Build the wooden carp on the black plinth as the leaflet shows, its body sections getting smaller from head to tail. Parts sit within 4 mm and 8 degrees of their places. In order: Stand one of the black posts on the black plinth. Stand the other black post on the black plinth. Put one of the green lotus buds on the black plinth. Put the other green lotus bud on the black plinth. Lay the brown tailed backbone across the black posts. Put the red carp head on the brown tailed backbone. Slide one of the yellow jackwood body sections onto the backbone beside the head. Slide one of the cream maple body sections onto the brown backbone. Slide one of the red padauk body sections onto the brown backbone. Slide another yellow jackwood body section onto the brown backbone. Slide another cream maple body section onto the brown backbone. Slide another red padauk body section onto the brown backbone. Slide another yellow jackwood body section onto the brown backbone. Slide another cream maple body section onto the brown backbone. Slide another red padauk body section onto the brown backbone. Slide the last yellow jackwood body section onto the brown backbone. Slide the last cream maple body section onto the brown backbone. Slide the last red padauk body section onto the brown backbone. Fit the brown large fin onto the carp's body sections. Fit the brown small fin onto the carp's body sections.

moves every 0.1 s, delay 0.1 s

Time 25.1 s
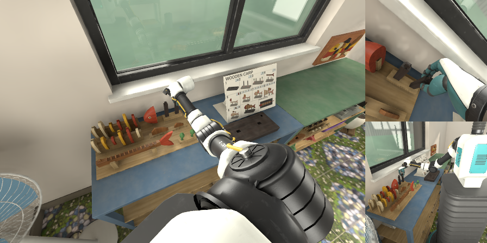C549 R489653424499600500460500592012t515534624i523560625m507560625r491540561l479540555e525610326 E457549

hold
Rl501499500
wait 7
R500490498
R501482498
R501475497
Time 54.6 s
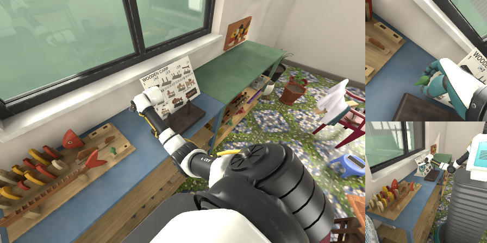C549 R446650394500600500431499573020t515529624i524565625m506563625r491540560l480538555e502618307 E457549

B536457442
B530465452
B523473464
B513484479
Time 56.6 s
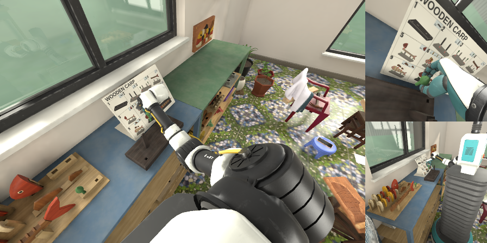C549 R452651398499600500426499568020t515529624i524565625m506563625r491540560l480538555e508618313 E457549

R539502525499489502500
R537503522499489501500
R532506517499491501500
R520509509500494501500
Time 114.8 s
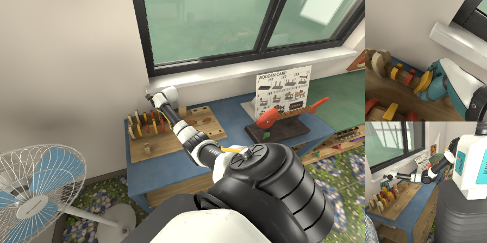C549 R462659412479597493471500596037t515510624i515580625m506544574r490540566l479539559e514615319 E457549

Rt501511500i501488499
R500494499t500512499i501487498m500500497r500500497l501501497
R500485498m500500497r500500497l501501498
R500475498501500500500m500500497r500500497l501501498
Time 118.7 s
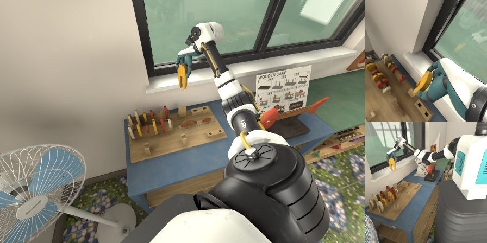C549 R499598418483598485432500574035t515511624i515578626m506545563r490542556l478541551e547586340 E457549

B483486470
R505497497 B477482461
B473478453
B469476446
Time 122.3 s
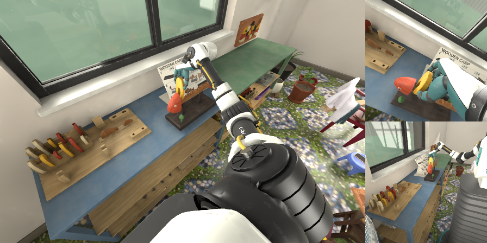C549 R496614417483597485431500573035t515511624i515578626m506545563r490542556l478541551e547593336 E457549

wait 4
R501497499
hold
hold
hold
R500500498499499500500
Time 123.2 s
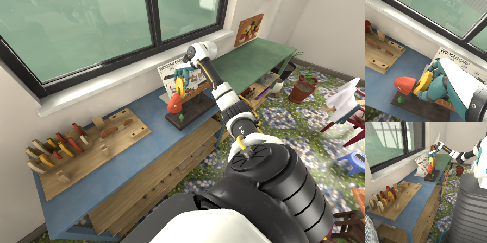C549 R496614417483597485431499573035t515511624i515578626m506545563r490542556l478541551e547593336 E457549

R499502498
R499507498t500512499i502487498r500501500
R499512498501500499500
R499518497503500497500
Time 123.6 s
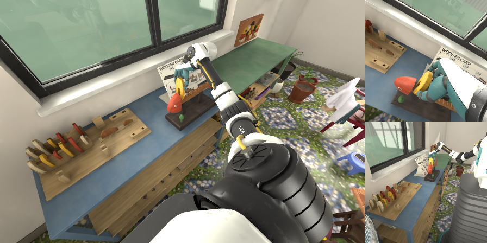C549 R496616417483597484431500572035t515511624i515578626m506545563r490542556l478541551e546593336 E457549

R498521496504500496500
R497524495505500495500
R497525496506500494500
R498523496505500494500
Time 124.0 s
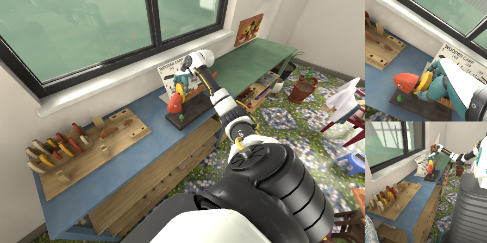C549 R495624417488599488431500572035t515511624i516578625m506545563r490543556l478541551e546598334 E457549

R498518496504500495500
R499510497503500497500
R499504498
hold
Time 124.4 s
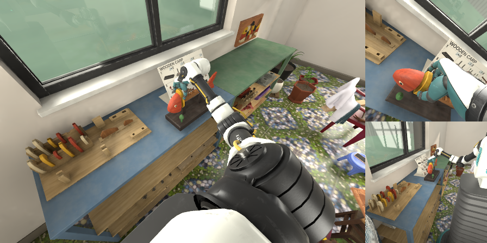C549 R495632416494600494431501572035t515511624i516578625m506545563r490543556l478541551e545602331 E457549

hold
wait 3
R500500498
R500503498501500500500
R500504498
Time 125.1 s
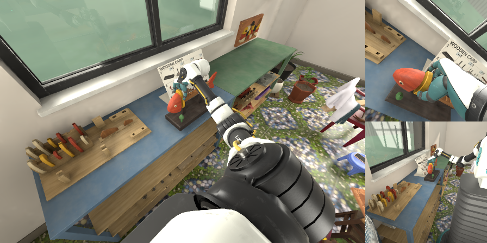C549 R495632416495600494431500572035t515511624i516578625m506545563r490543556l478541551e545603330 E457549

R499503498t502512499i500488498
R499501497
R498500496
R497499496
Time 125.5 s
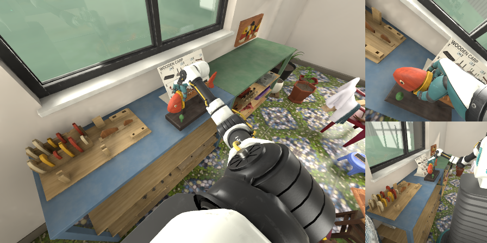C549 R495635416495600495431500572035t516511624i515578625m506545563r490543556l478541551e545603330 E457549

R497499496500501501500
R498500496498501502500
R500501498496500504500
R503502501494500506500
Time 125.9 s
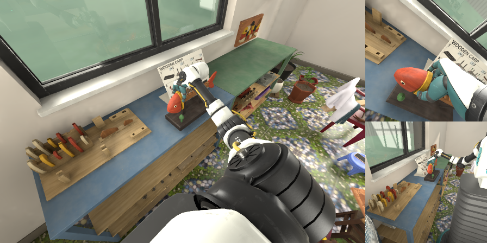C549 R494635415493600494431500573035t516511624i514578625m506545563r490543556l478541551e545604329 E457549

R504502503493500508500
R504501502495500506500t500512499
hold
R500498498500500501500
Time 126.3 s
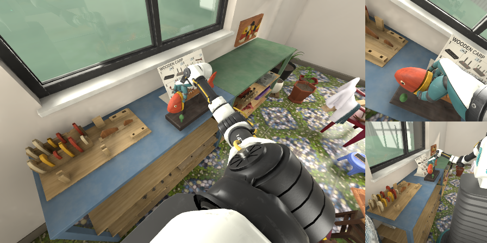C549 R495636416485598486431500573035t516511624i514578625m506545563r490543556l478541551e545601331 E457549

hold
hold
hold
Rt500506500i501494500
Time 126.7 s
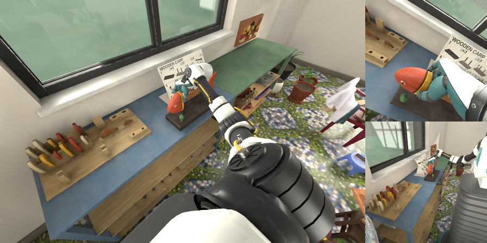C549 R495636416484598486431499573035t516511624i514578625m506545563r490543556l478541551e546601331 E457549

R500497498t501500500i500499500
Rt500498500i500502500
R500494498t500496500i500504500
R500487499t500490500i500512500m500499503r500499502l500499501
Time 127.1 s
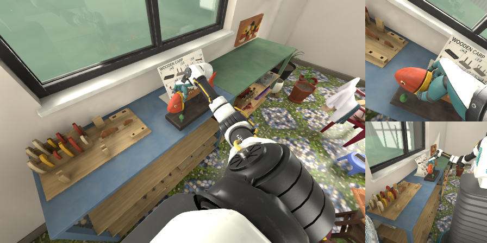C549 R495636416484598486431499573038t516509624i514579625m506545563r490543556l478541551e546601331 E457549

R500477499t499488500i500516500m500499507r500498504l500499504
R500469499t500493500i501511500m500498507r500499503l500499503
R497466498500501500500t500498500m500500506r500499506l501499505
R485471496501504501500m500500505l501499504
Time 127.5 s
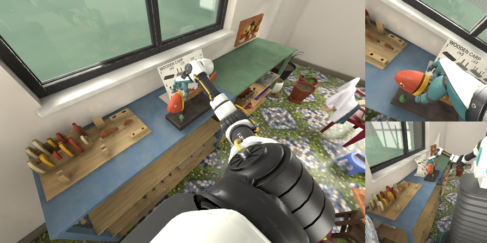C549 R495630416484598486431499573056t515498625i515594626m506543569r490541560l478540554e547599332 E457549

R471479493502507502500r500499505l501499504
R458489490503511502500r500500502
R451494488504513502500r500500502
R449498485505515503500l500500501
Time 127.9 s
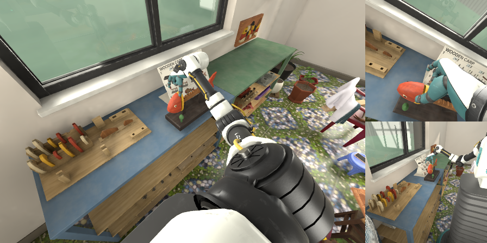C549 R486622415481598490438496578055t515499625i515595626m506543574r490540565l479539559e542601332 E457549

R449498484506515503500
R453499482505514503500
R457498482505513503500
R467499485504511502500
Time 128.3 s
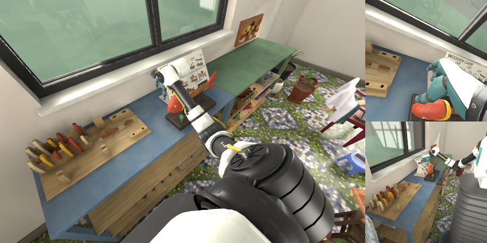C549 R467621410477597500454489588055t515499625i515595626m506543574r490540566l479539560e526611325 E457549

R476498488503508501500
R487498493502505501500
R495498496
hold
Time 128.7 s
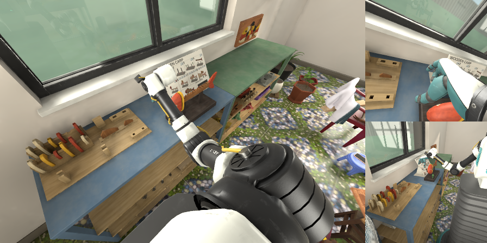C549 R457621406475597507465484592055t515499625i515595626m506543574r490540566l479539560e514615319 E457549

hold
hold
hold
B500500501
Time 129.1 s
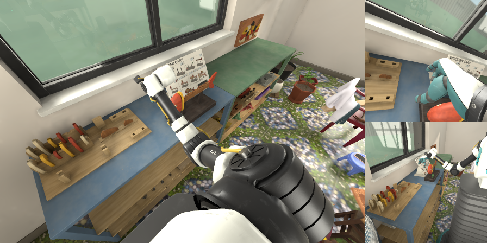C549 R457622406475596507465484592055t515499625i515595626m506543574r490540566l479539560e514616318 E457549

B504503508
B510508520
B517515535
B524520549
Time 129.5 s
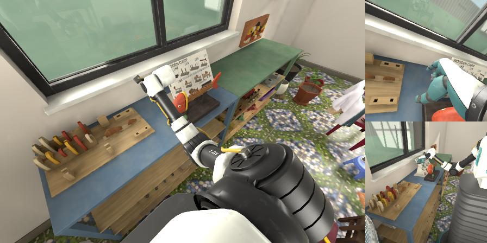C549 R456621406474596507465484592055t515499625i515595626m506543574r490540566l479539560e514616318 E457549

B530525561
B533529570
B535532574
B536532576
